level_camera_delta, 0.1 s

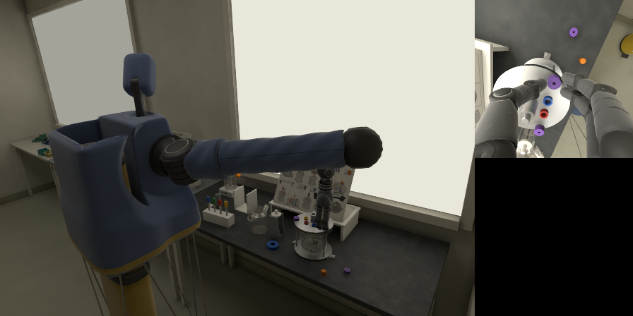R 349 763 1221, 0 100 -1, -47 -1 -88, 26, tips 0 -25 176, 15 23 178, -15 24 178. Base. Camera 954, -2 33 95, 100 6 0

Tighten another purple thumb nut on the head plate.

R499500500500451500499t500500500i500499500m500500500 B500500500
